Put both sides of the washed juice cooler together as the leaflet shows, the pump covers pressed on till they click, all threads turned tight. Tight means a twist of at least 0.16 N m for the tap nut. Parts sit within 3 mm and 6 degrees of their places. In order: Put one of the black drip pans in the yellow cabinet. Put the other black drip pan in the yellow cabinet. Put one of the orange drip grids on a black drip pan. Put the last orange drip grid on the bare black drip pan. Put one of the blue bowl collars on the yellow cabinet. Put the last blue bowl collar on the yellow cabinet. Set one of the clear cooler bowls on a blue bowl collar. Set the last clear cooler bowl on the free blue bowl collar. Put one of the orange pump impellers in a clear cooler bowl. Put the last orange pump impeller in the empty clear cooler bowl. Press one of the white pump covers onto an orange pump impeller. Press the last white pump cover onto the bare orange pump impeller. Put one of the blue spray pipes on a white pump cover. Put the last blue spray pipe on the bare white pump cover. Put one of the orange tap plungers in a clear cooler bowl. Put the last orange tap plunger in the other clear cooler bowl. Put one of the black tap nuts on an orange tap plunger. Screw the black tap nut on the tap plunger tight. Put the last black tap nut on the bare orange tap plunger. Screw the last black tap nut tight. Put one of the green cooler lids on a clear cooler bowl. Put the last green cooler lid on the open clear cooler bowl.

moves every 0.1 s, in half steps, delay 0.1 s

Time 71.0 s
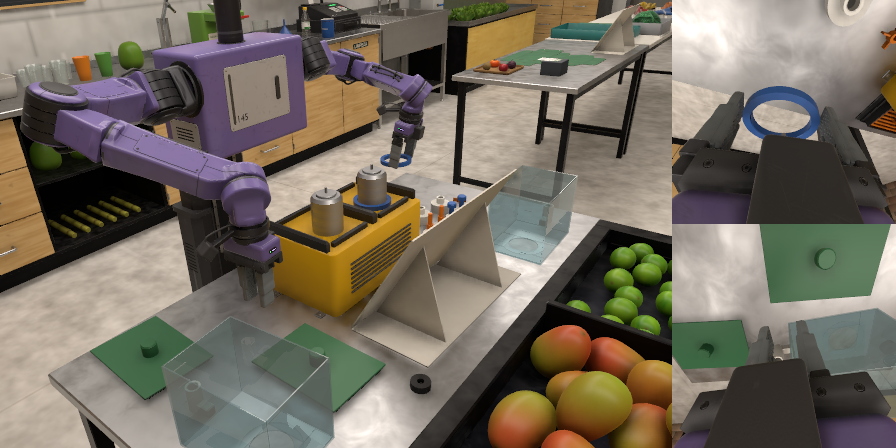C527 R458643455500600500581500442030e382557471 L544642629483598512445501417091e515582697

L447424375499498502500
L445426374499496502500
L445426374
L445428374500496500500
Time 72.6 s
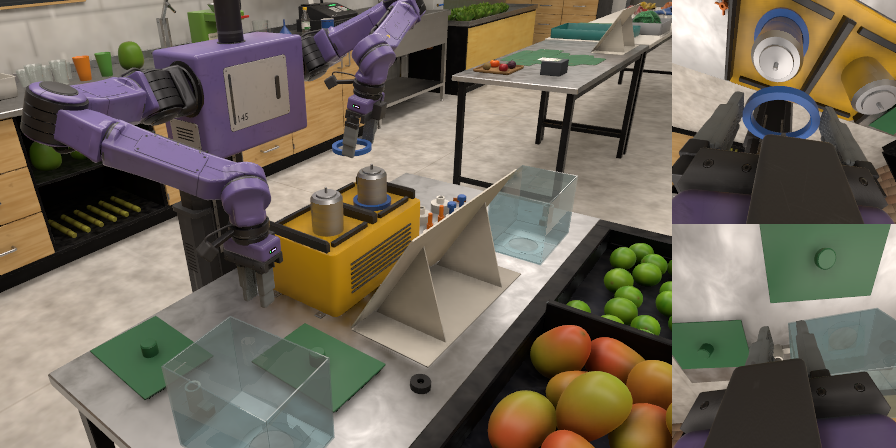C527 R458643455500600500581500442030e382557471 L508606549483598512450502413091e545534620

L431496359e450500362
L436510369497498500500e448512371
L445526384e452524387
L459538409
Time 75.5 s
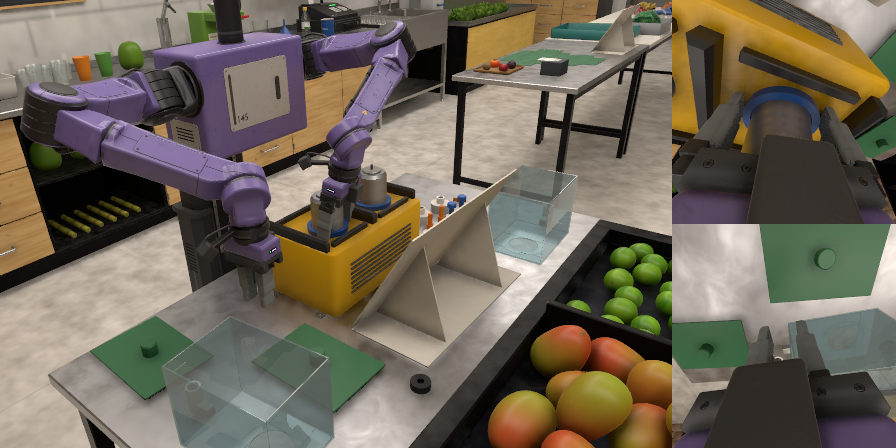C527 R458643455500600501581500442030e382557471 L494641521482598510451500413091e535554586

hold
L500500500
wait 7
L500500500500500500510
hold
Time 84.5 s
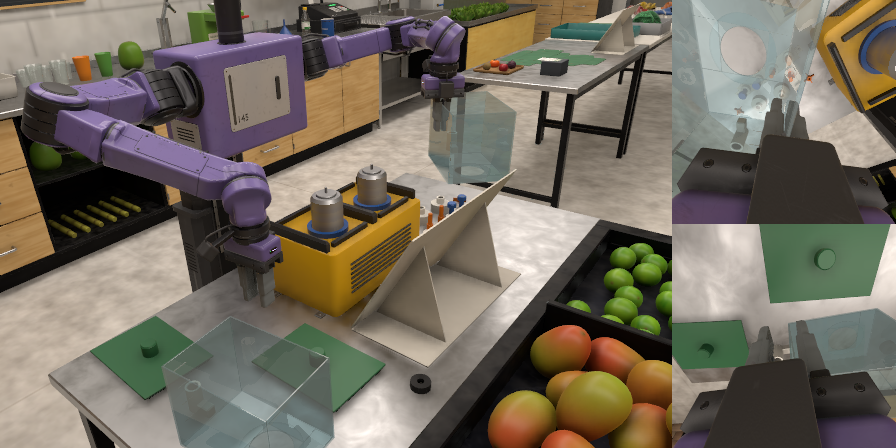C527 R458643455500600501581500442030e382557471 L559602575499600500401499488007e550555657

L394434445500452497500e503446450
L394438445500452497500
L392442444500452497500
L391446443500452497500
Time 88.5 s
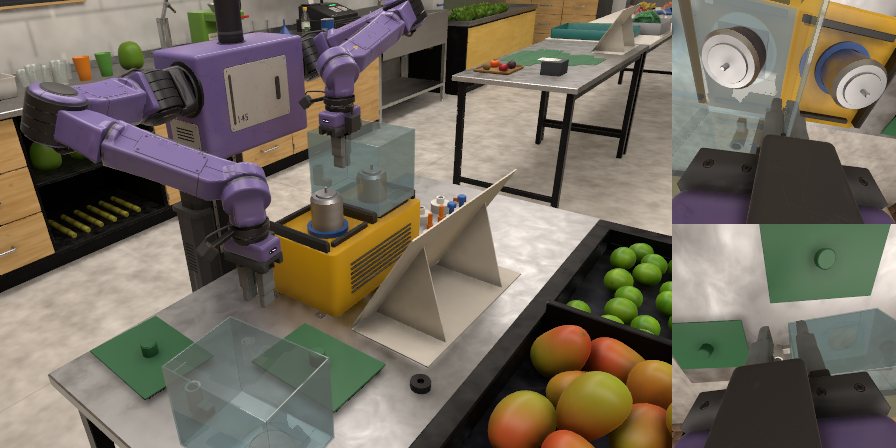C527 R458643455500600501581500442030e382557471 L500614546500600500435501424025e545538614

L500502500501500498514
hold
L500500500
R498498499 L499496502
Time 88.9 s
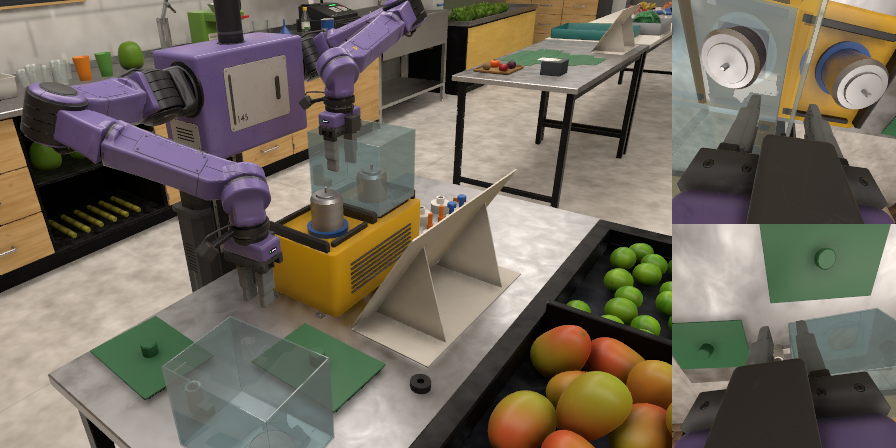C527 R458643455500600501581500442030e382557471 L500614546501600501435501424054e545538614

R492488491 L499480502
R483476477 L500460500e495482512
R470458455 L500428500e491472519
R457442437 L500406500e488462524
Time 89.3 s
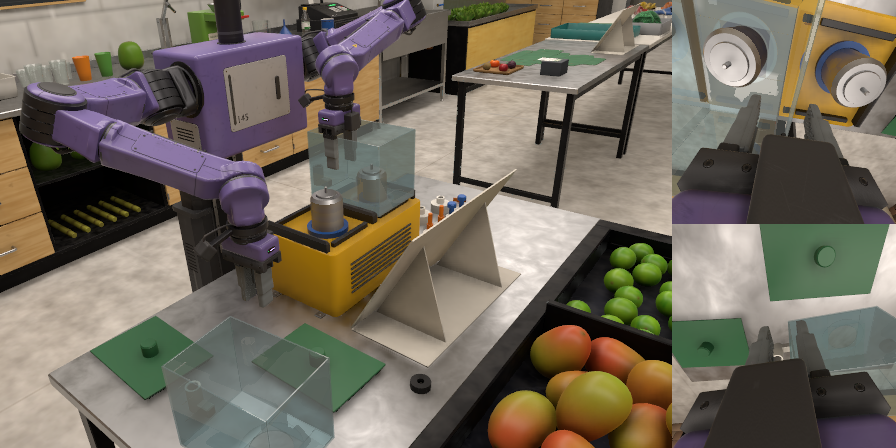C527 R457641453500600500581500442030e379557472 L500611547501600501435501424054e544535615

R445428420 L502396501e484458528
R435424410 L508402507e485460529
R432436404499500502500 L526418519e492472543
R433452403 L548434533500498500500e502486562
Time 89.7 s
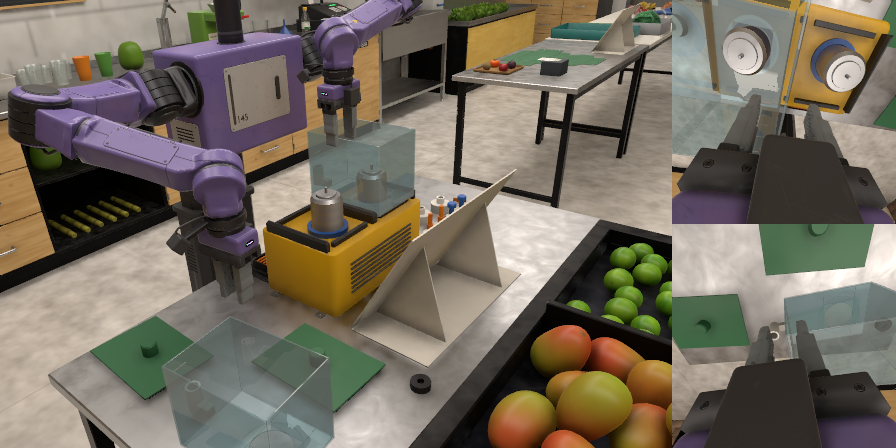C527 R448630441501600501581500442030e372558475 L501595547501600501435501424054e542529620

R440480414 L576450553500496500500e511502586
R449504427 L600462568500494500500e516518604
R465524449 L616478579500492500500e518532614
R478534468 L624492583500490500500e517542615
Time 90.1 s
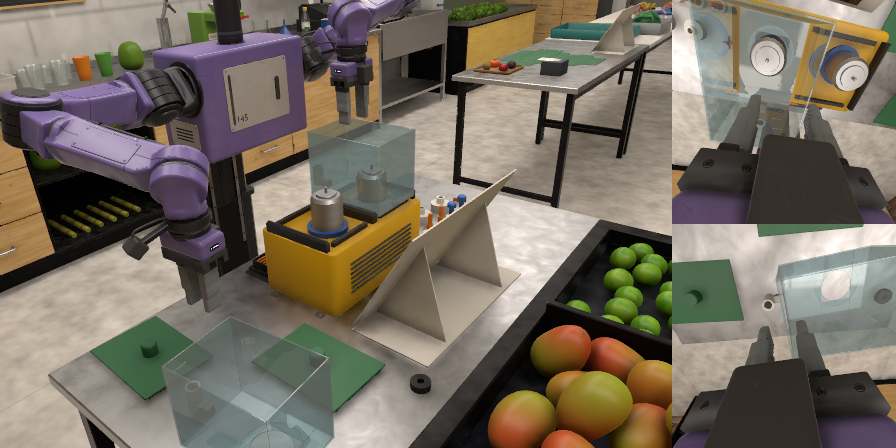C527 R439627428500600501581500442030e370560475 L513587554501600500436501423054e545531635

R489526485 L627508586503488500500e512550611
R495516493 L627520586503488500500e508558604
L625534584503488500500e503562595
L624544583501488498500e498566588
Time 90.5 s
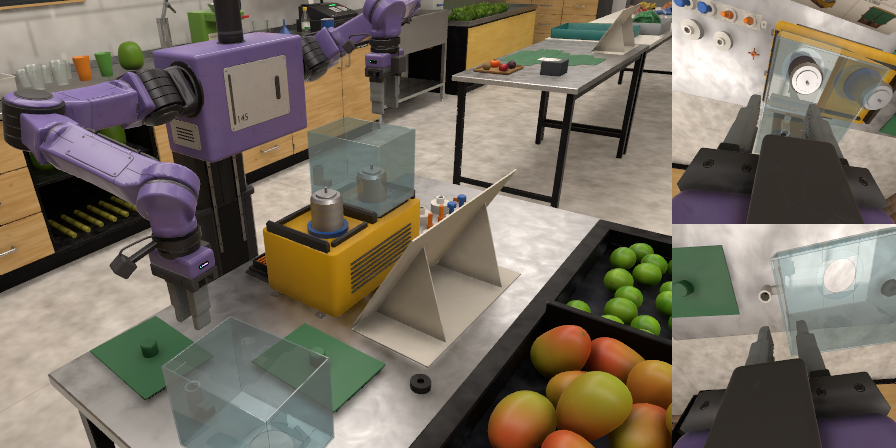C527 R437631425500600500581500442030e371560475 L532588567500600500441500419054e547539651

L621556580501486498500e495566580
L618566578501486498500e492566570
L615576575501486498500e490566563
L610586571501486498500
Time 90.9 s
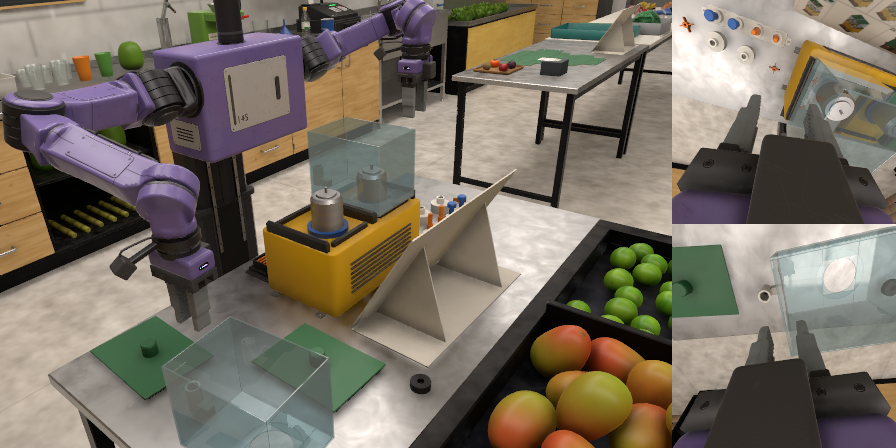C527 R437631425500600500581500442030e371560475 L551596579500600500447500415054e546550663

L607592569501486498500
L603598568501486498500
L601600566501486498500
L603602565501486498500
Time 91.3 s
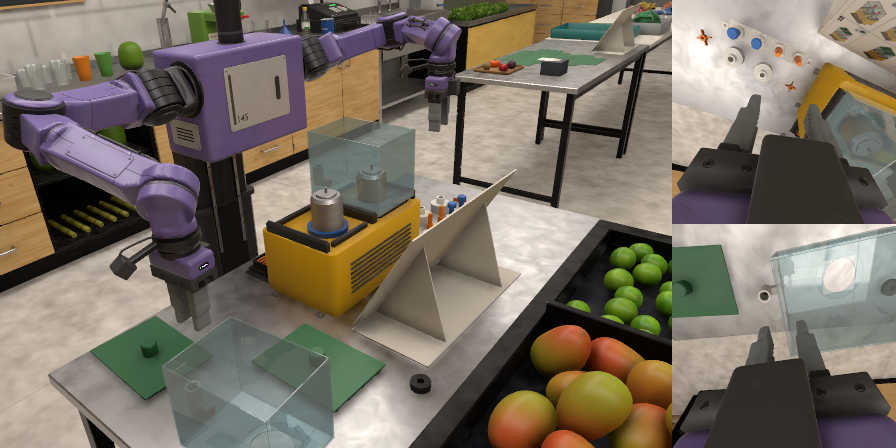C527 R437631425500600500581500442030e371560475 L568610589500600500453500412054e544558670

L603602565501486498500
L604602563501486498500
L603602565501486498500
L603600565500486497500
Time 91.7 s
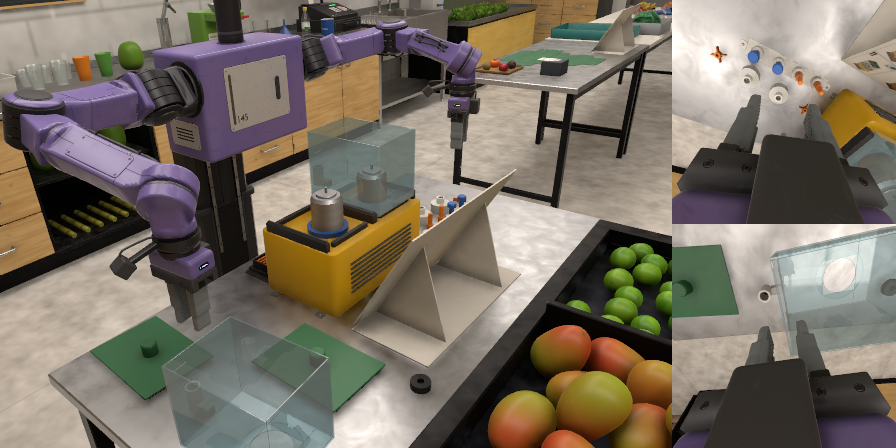C527 R437631425500600500581500442030e371560475 L584625598500600501460500408054e544562671

L601600563500488497500
L602600562500488497500e517522475
L601604561501490498500
L599604559500490497500
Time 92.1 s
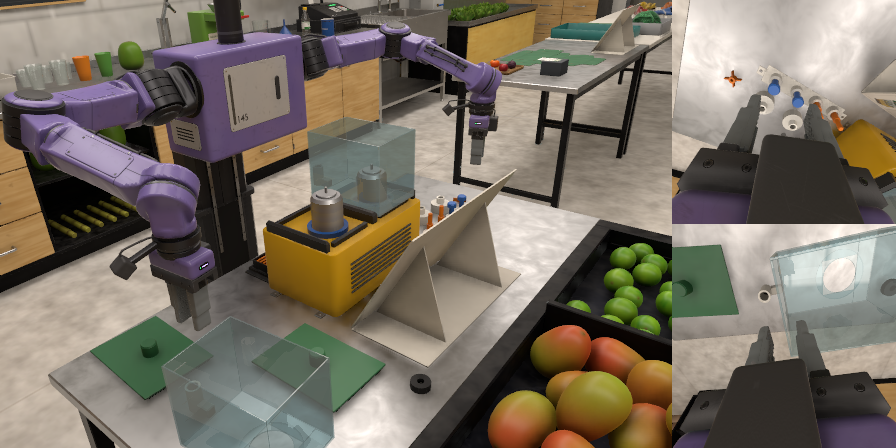C527 R437631425500600500581500442030e371560475 L599640607499600500466500406054e547564667

L589600553
L574590546501496496500
L555576534
L536560523
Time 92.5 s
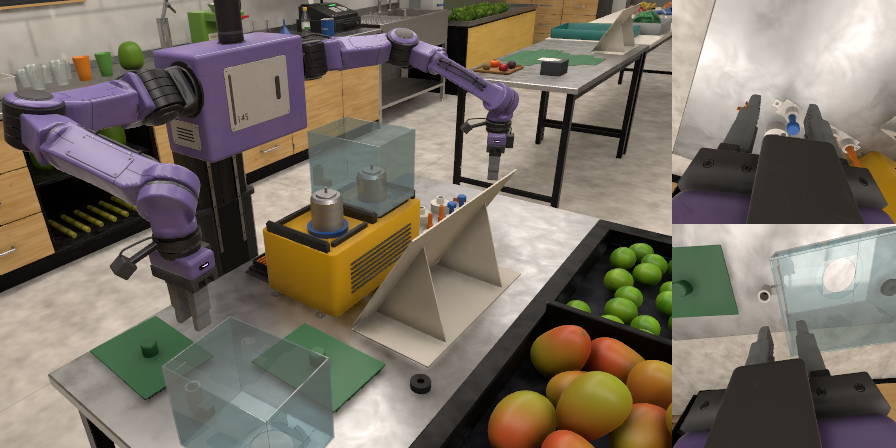C527 R437631425500600500581500442030e371560475 L613655615499600501470500405054e550569659

L521538513
hold
hold
hold
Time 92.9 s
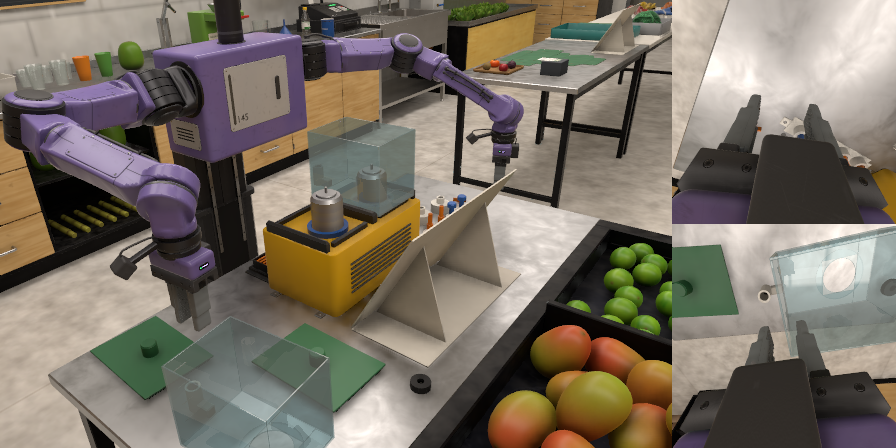C527 R437631425500600500581500442030e371560475 L616661617500600501470501405054e551571656

L500502500
hold
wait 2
R500514503
R500532503
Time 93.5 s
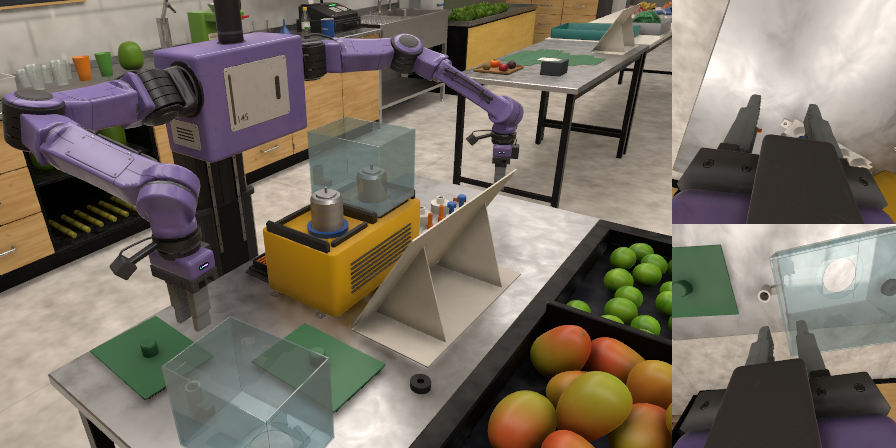C527 R437631425500600500581500442030e371560475 L617662617501600501470501405054e551571656

R502556504
R500574503
R500586503
R499590502
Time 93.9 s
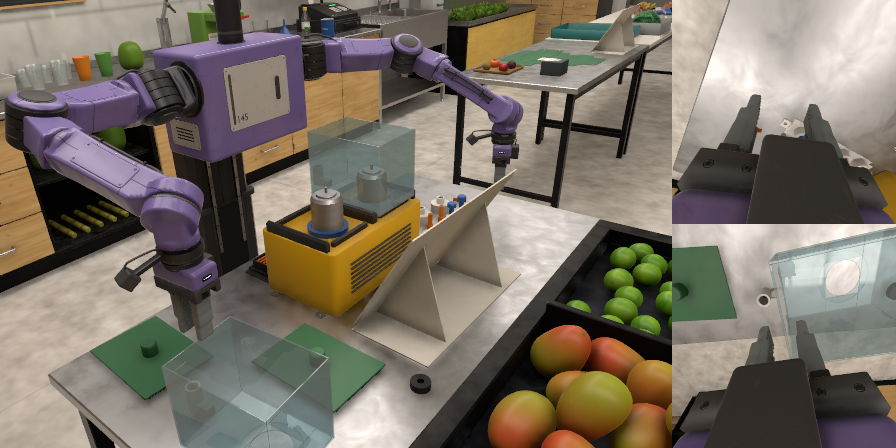C527 R437640426500600500581500442030e373561474 L617662617501600501470501405054e551571656

R500582500
R500570500
R500554500498500499500
R499540502
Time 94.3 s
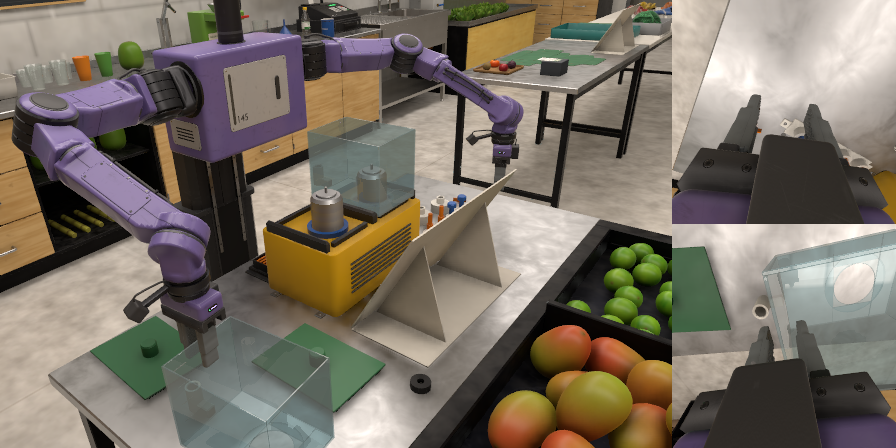C527 R437652426499600500581501442030e377562472 L617662617501600501470501405054e551571656

R499524502
hold
hold
hold
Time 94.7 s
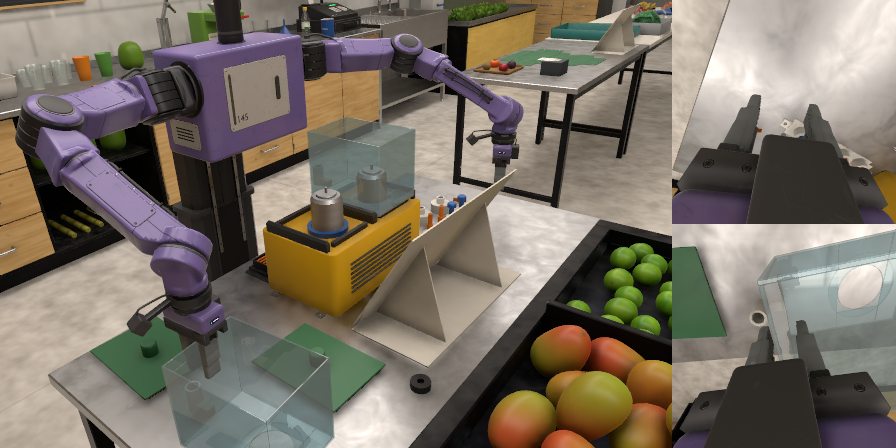C527 R437656426500600500581500442030e378562472 L617662617501600501470501405054e551571656

hold
R500500500500500500470
hold
hold
hold
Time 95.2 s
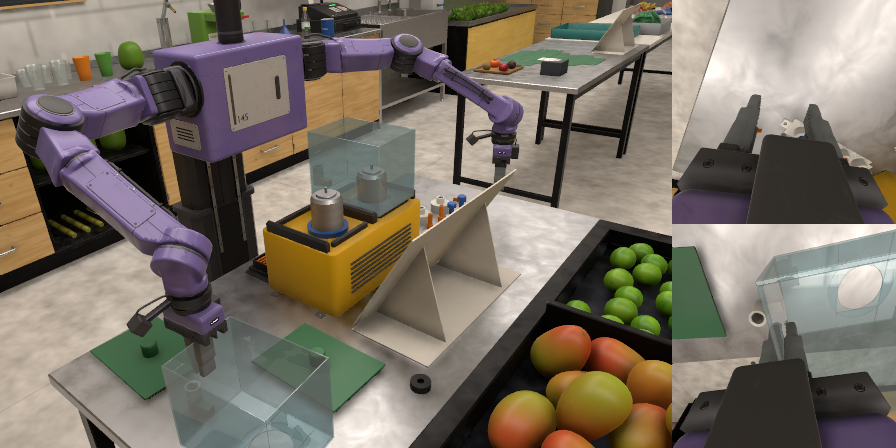C527 R437656426500600500581500442007e378562472 L617662617501600501470501405054e551571656

R500492500
R502476501
R505450510
R513422525
R522400545e453494518
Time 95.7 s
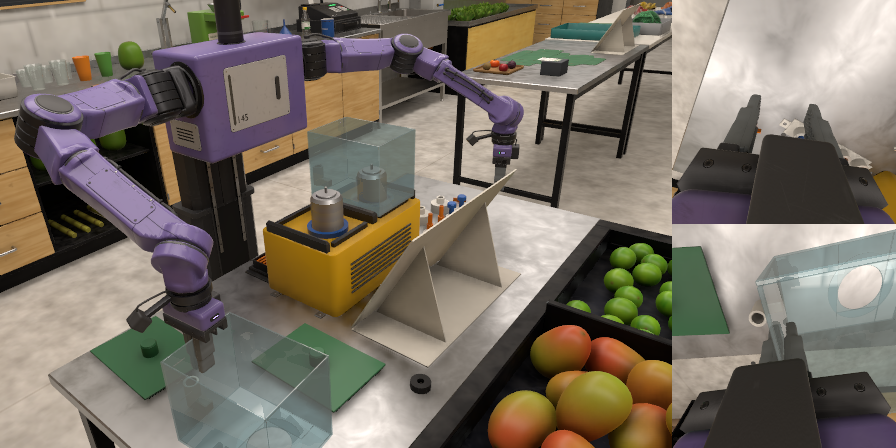C527 R437651427498600501581502442007e376561473 L617662617501600501470501405054e551571656

R529386565e452498519
R537382577498502496500e455500519
R542382583
R542386589498504496500
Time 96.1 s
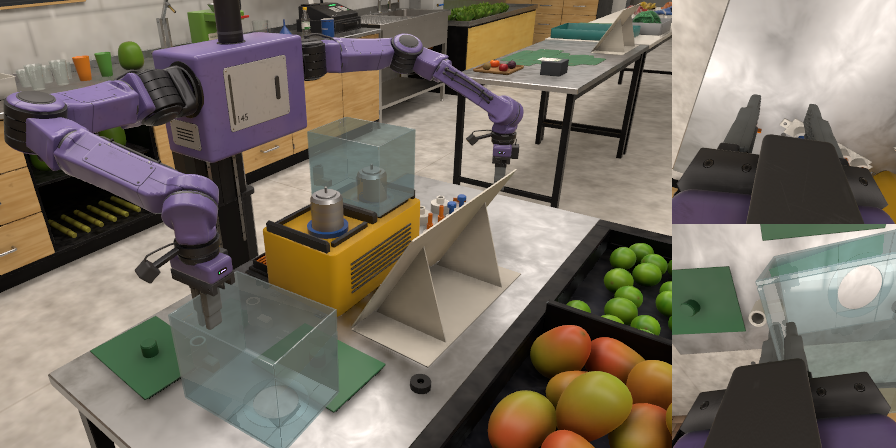C527 R442635438498600501581502441007e370560475 L617662617501600501470501405054e551571656

R542388592
R541390593498502496500
R542392595498502496500
R542392595498502496500
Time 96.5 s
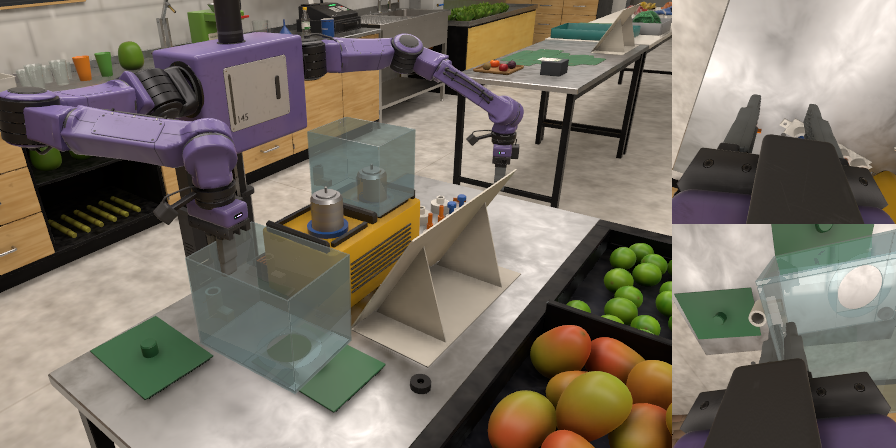C527 R449618452499600501579502439007e369557476 L617662617501600501470501405054e551571656

R542392595498502496500
R544390593498502496500
R542390595498504496500
R542390595
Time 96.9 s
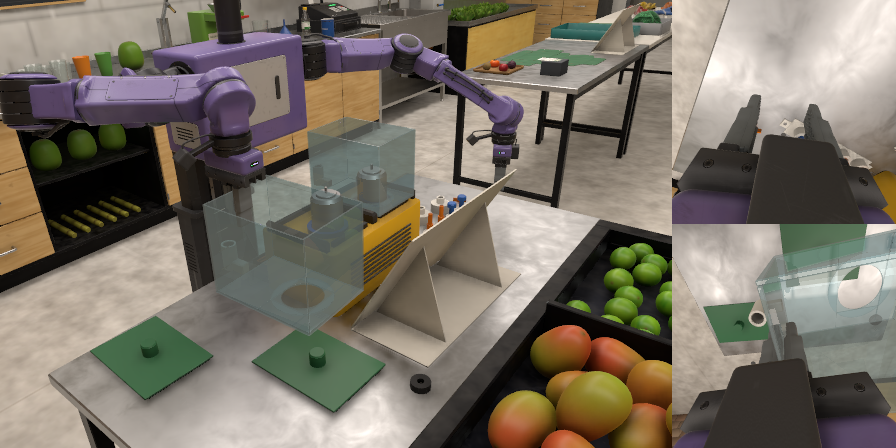C527 R455602466499600501578502438007e373549476 L617662617501600501470501405054e551571656

R542390595497504497500
R543394598
R544400602497504497500e541424520
R548408607
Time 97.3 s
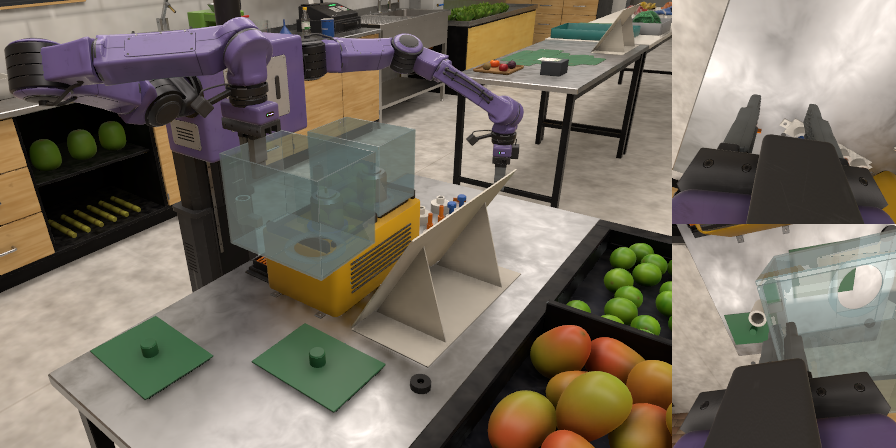C527 R462586480498600501577502436007e379537478 L617662617501600501470501405054e551571656

R550416614
R553430617498502496500
R553444619
R549468611498502496500
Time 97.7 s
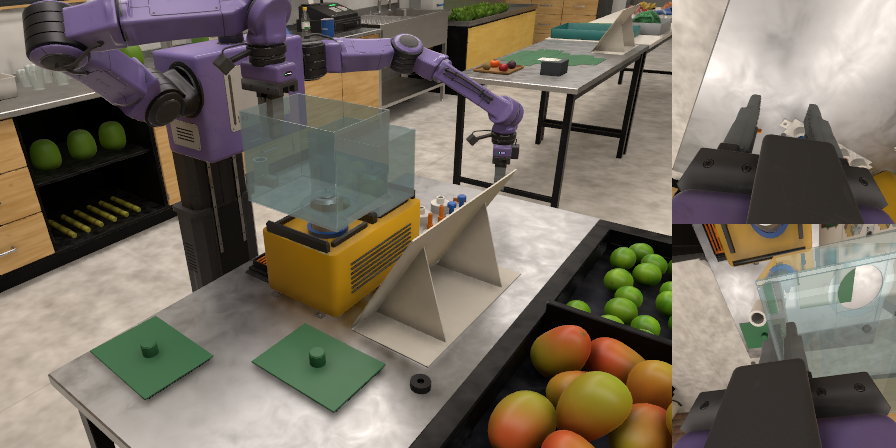C527 R470575498498600501576502435007e389525483 L617662617501600501470501405054e551571656

R541492596e551462523
R531512571
R519528545
R510526522
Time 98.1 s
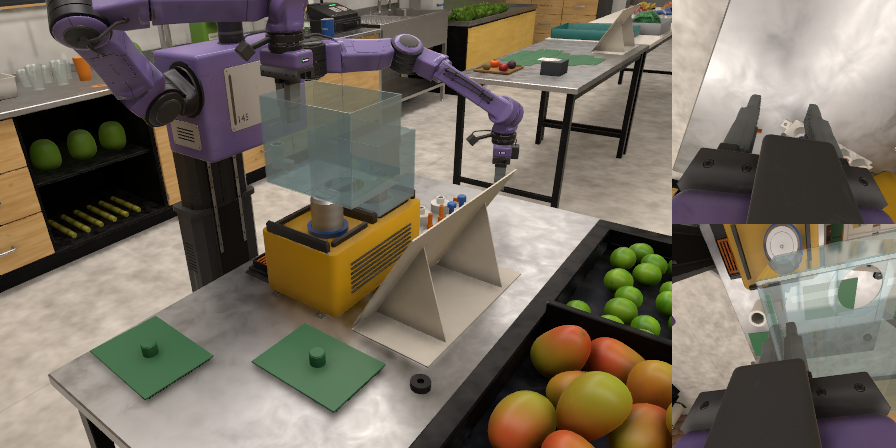C527 R476576511498600501576502435007e396520486 L617662617501600501470501405054e551571656

R505518510
R502506504
hold
R499496502495500496500
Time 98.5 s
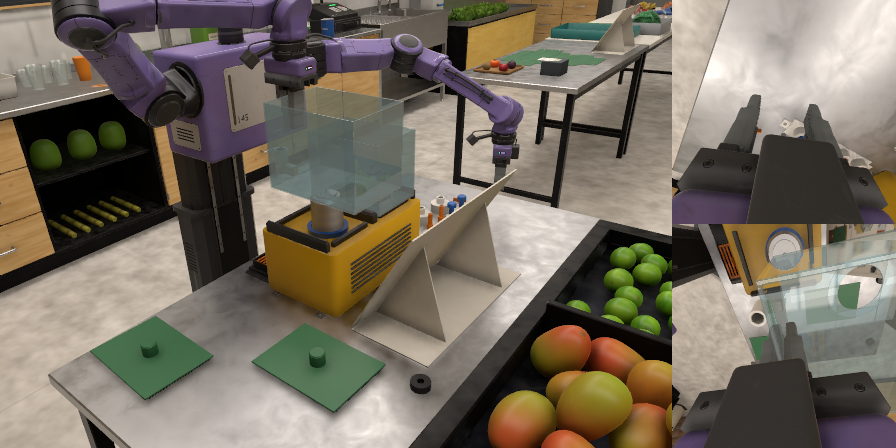C527 R477579512499600501576502435007e397520485 L617662617501600501470501405054e551571656

hold
R500496500
R500496500497500495500
hold
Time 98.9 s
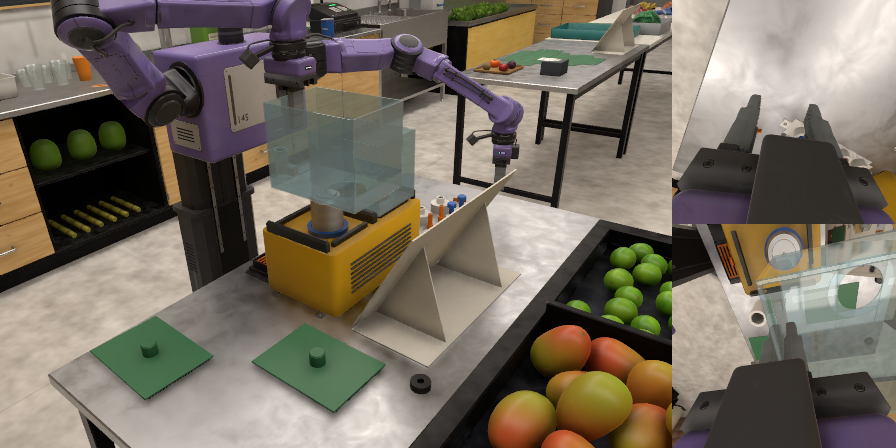C527 R477579512499600500576501435007e397520486 L617662617501600501470501405054e551571656

hold
hold
B496500500
B484500500
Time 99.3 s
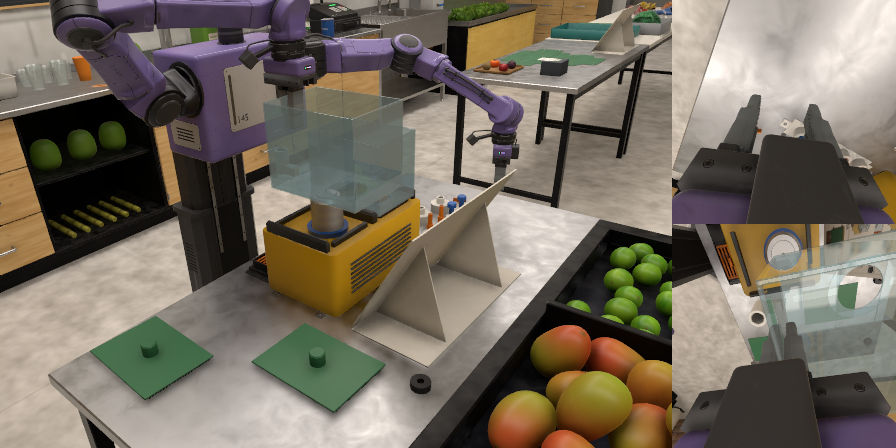C527 R477579512500600500576500435007e397520486 L616662617501600501470501405054e551571656

B468500500
B454500500
B447500500
B447500500
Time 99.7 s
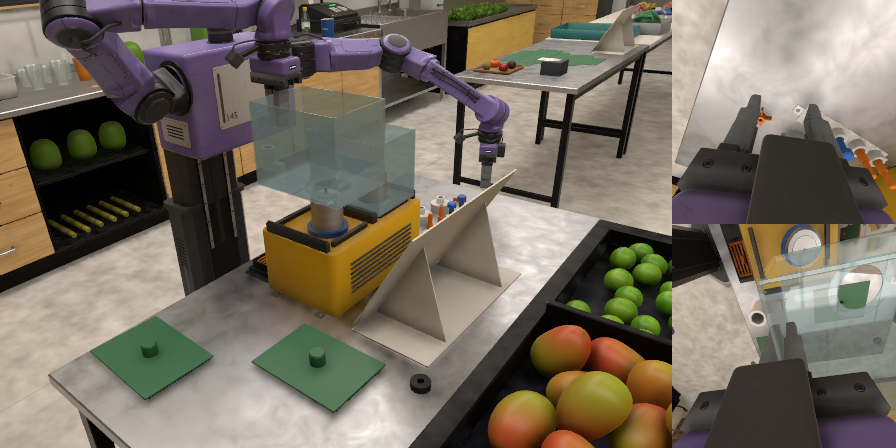C527 R464579523500600500576500435007e384520497 L604662628501600501470501405054e538571667

B456500500
B470500500
hold
hold
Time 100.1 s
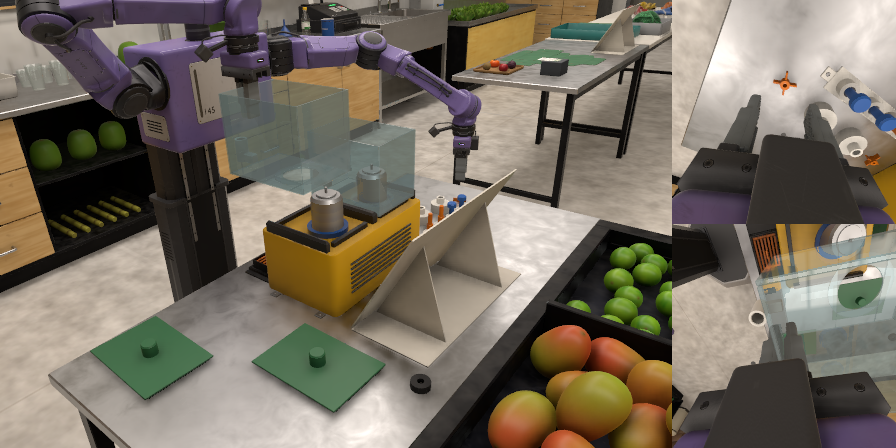C527 R453578533501600500576499435007e374520506 L593661638501600501470501405054e528571676

hold
hold
hold
R496494507
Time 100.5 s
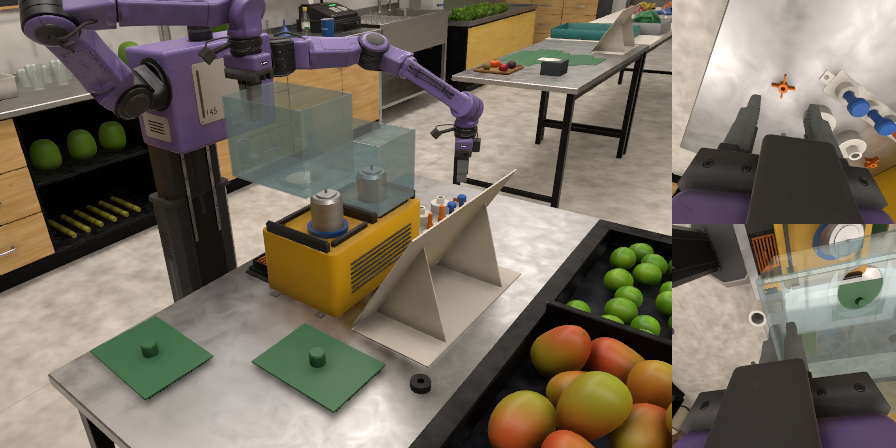C527 R454579531500600500576500435007e374520505 L594662637501600501470501405054e528571675

R508494515
R523496528
R539498550
R549502566
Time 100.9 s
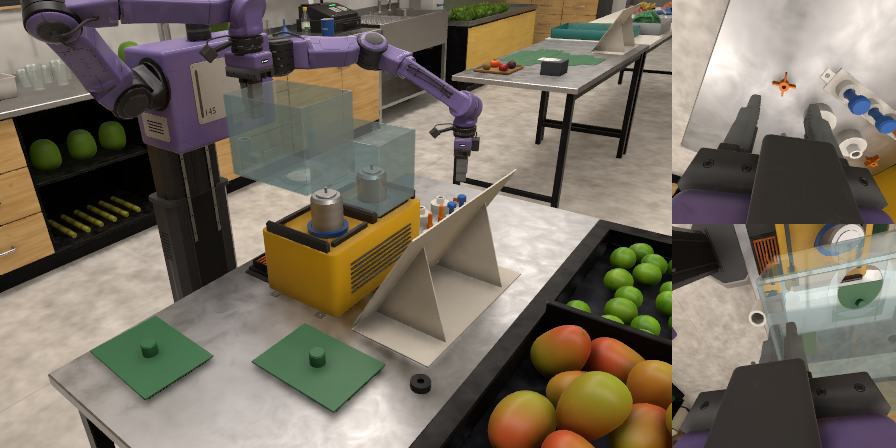C527 R457579535500600500576500435007e378518507 L594662637501600501470501405054e528571676

R549516569
R541530559
R530540539e550502506
R517542520e535508499
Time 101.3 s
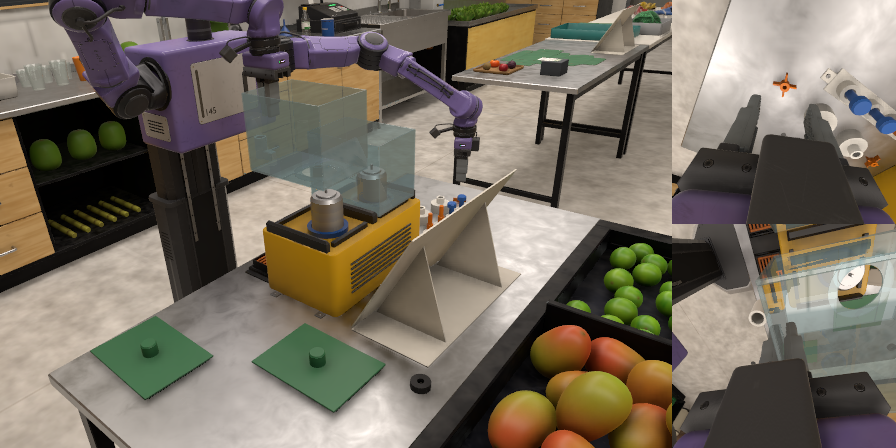C527 R464583544500600500576500435007e388516510 L594662637501600501470501405054e528571676

R506530508e520510496
Re508504499
hold
hold
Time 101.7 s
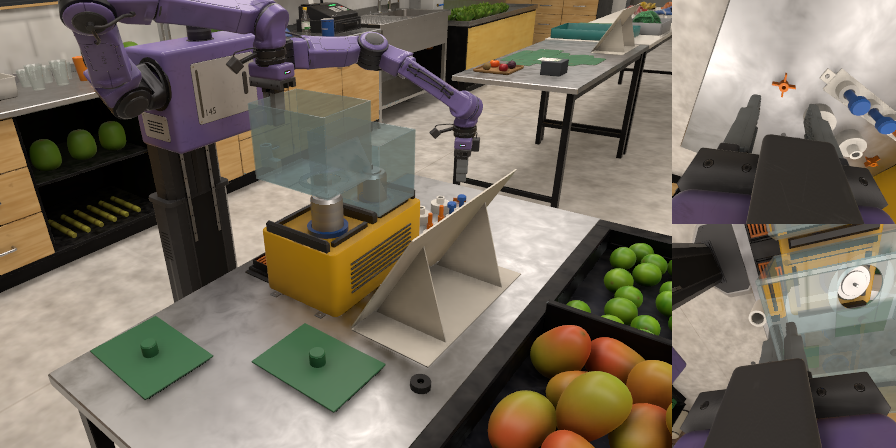C527 R465587545500600500576500435007e390517509 L594662637501600501470501405054e528571675

hold
hold
R504506495
R507514495
R507526495
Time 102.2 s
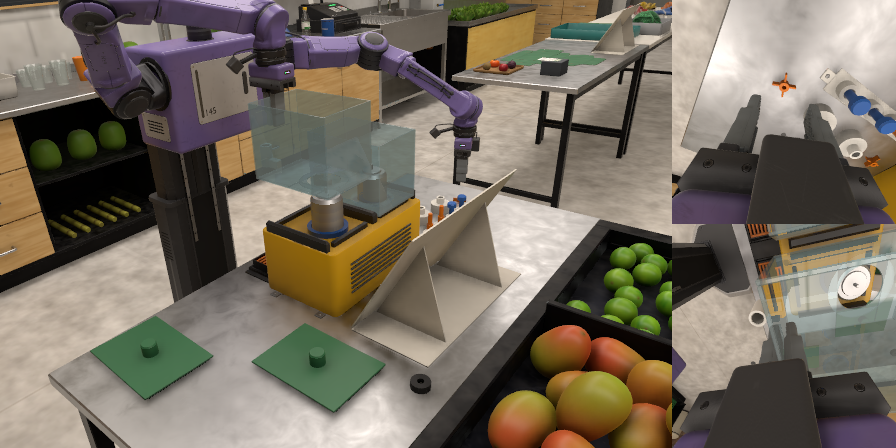C527 R465587545500600500576500435007e391517509 L594662637501600501470501405054e528571676

R504534498
R503536500
R500536500
R500536500
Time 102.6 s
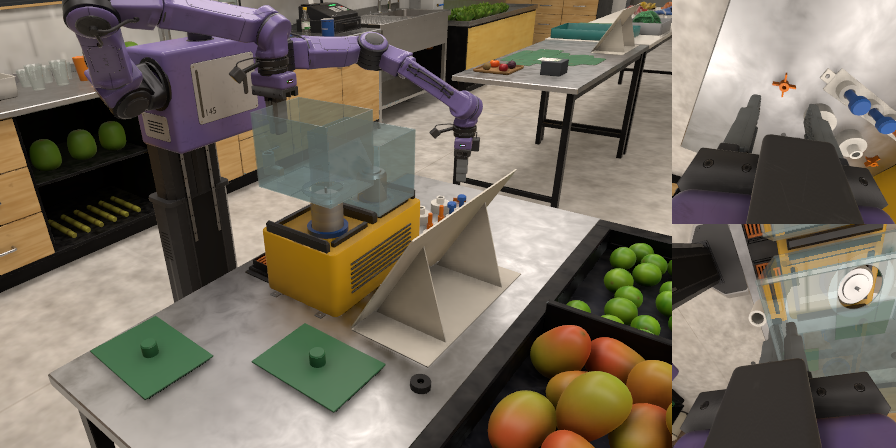C527 R466593545500600500576500435007e393519508 L594662637501600501470501405054e528571676

R499542502
R500554500
R500564500
R500564500497500497500e523524488
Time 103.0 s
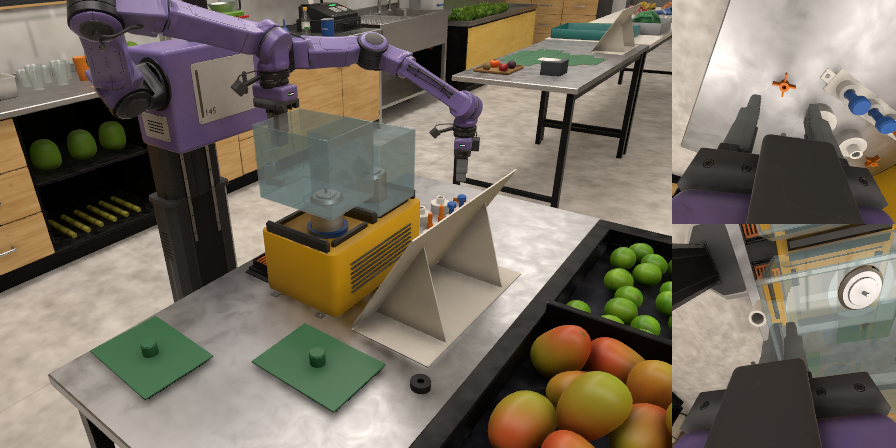C527 R466601545500600500576500435007e395521507 L594662637501600501470501405054e528571676

R497556500e522522490
R497544500e515518492
R497534500e512512495
R500526500e511508499
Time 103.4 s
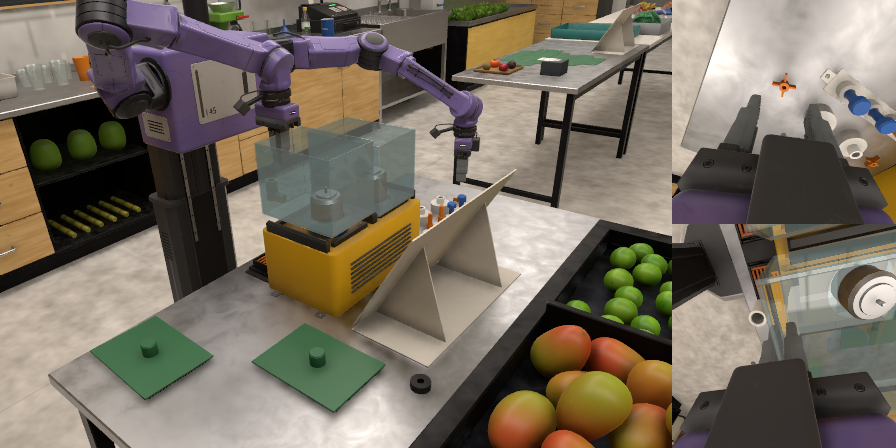C527 R466610545500600500576500435007e398524505 L594662637501600501470501405054e528571676

R500520500e508506499
R500512500e507504501
Re502500501
hold
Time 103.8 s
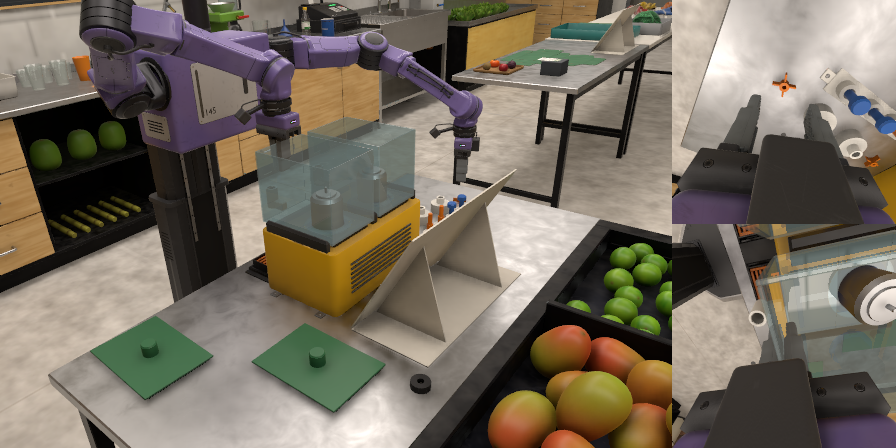C527 R466613545500600499576499435007e399525505 L594662637501600501470501405054e528571675

hold
R500496500
hold
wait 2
R500500500500500500540
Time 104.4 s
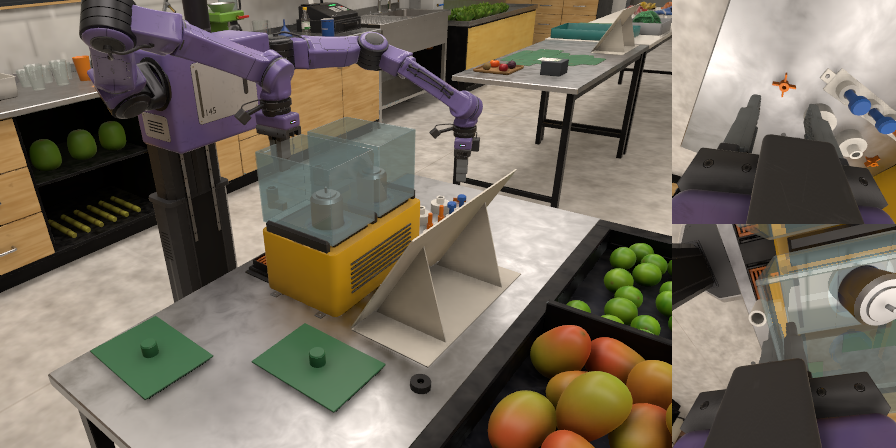C527 R466613545500600500576499435007e399525505 L594662637501600501470501405054e528571675

R500500500500500500540
R500500500500500500532
hold
hold
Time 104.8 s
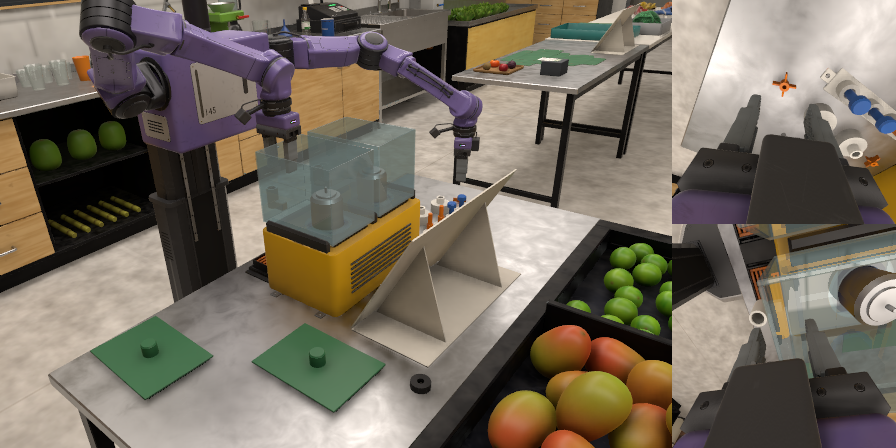C527 R466613545500600500576500435054e400525505 L594662637501600501470501405054e528571675

R498492499 L500510500
R497480500 L500522500
R498458499 L497542500
R500436500 L497558500499500502500
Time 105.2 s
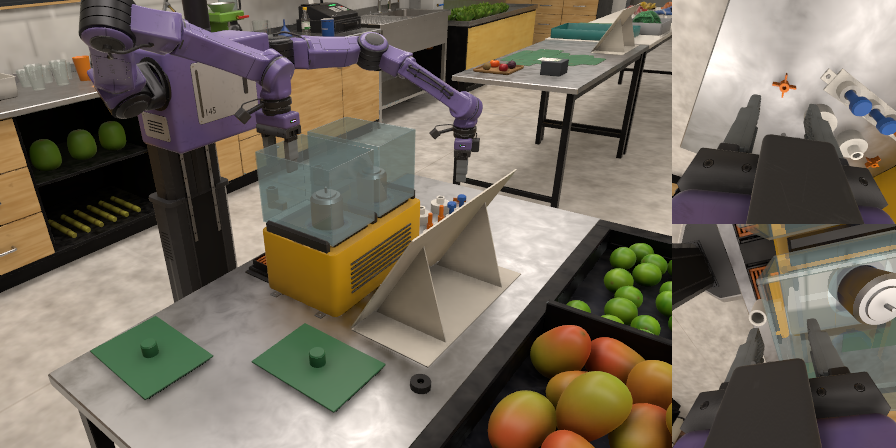C527 R466612545501600500576499435054e398524505 L594664637501600501470501405054e529572674

R500422500 L497570500
R502420501e474476512 L499574502497500500500
R499432502e479482509 L499568502
R499448502 L500558500
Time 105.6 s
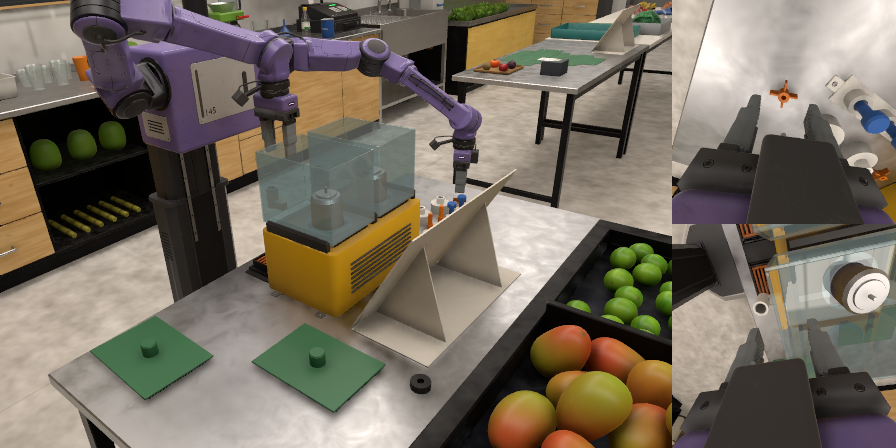C527 R466600545501600500576499435054e394520507 L593674637500600500470500405054e529577669

R500466500 L500544500
L498534499
L500522500
hold
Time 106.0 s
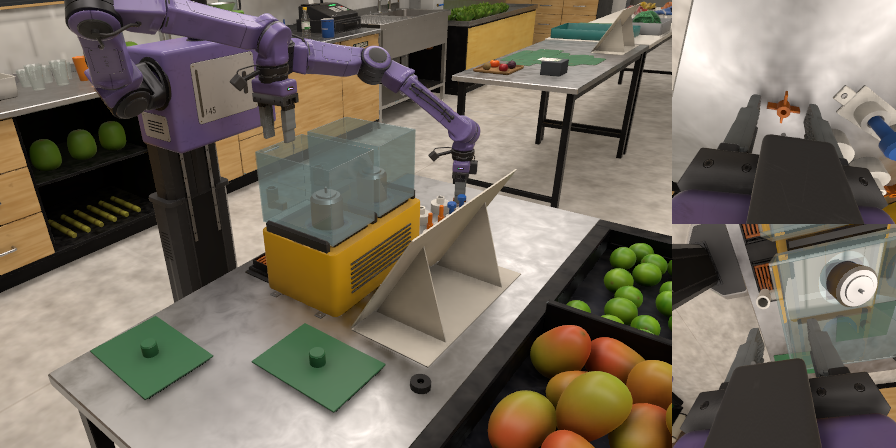C527 R466595545501600500576499435054e393519508 L593681637500600500470500405054e529581666

hold
hold
hold
L500500500500500500460
L500500500500500500460
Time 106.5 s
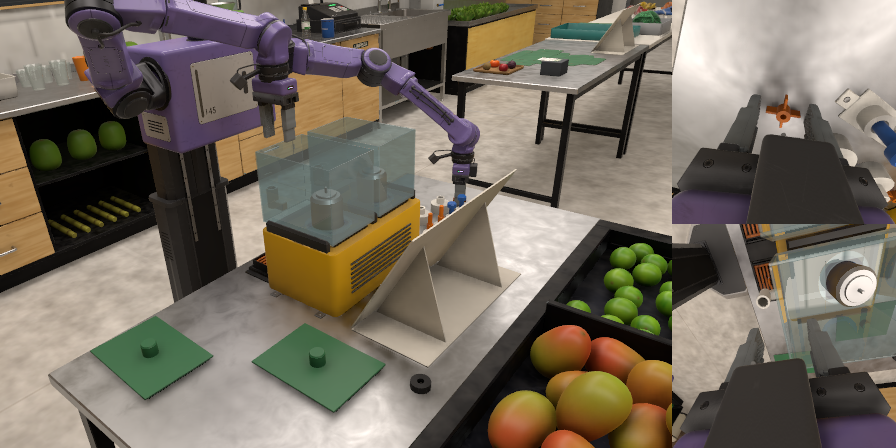C527 R466595545500600500576499435054e393519508 L593682637500600500470500405054e529581666

L500500500500500500460
L498500499500500500490
R497498495 L498494499500500500490
R487492481 L497478497500500500490
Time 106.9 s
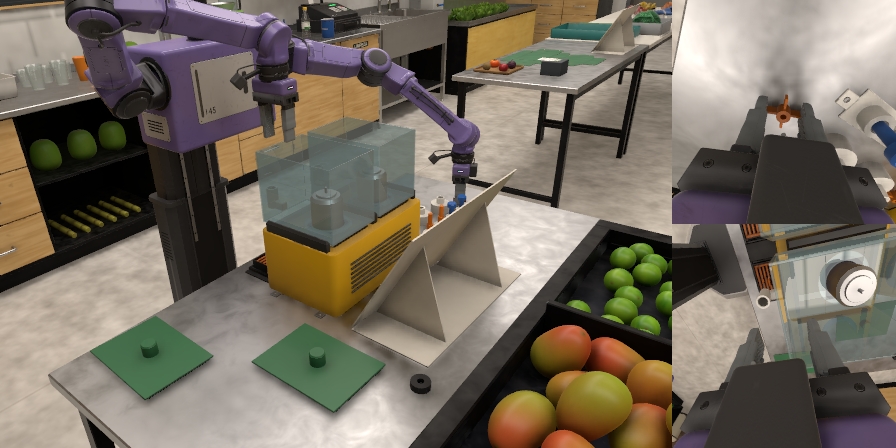C527 R466595545500600500576499435054e393519508 L593682637500600500470500405039e529581666

R475484462 L492456491
R460474436 L480430477e497454540
R447474412e414526468 L467410461e494446547
R438482391e401540462 L454396447e491444550
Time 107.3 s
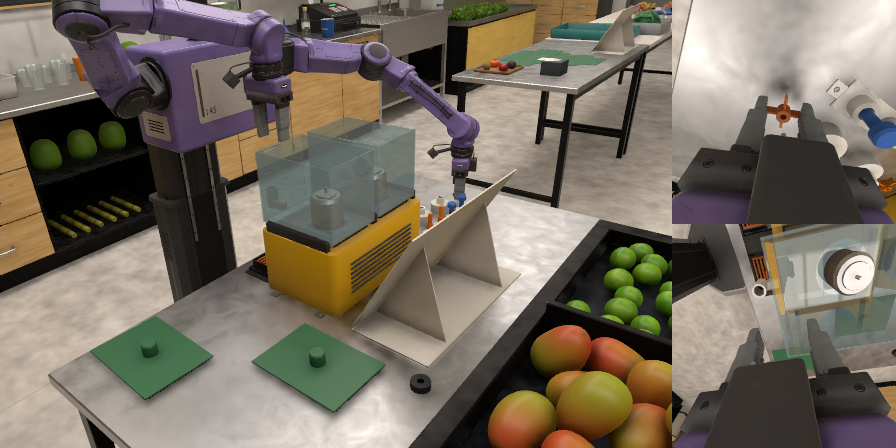C527 R461592537501600500576499435054e384521505 L591674634501600500470500405039e529575671

R436496379e399552461 L446390437e491446545
R437512371e405560463 L439386429502502501500e489450538
R439526368e412566467 L438386425
R442538368e417572471 L438388425502504501500
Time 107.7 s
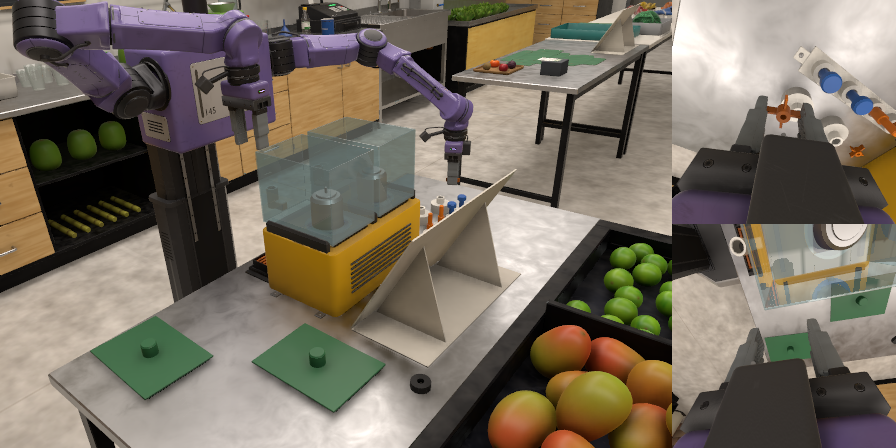C527 R451592518501600500576499435054e369530499 L582656624501600500469500405039e527567678

R444546369e426574476 L436388424
R445552368e433574482 L435388425499504502500
R445556368e440572487 L435388423
R444558369e444570491 L433388424500504503500
